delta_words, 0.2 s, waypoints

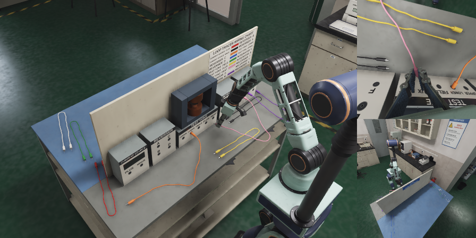R 229 1199 1185, -25 96 11, -40 0 -92, 11. Base. Camera 2096, 0 70 71, 100 0 0

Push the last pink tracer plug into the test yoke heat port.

R right 14 up 5 near 3 cw 12 close 11 B500499500
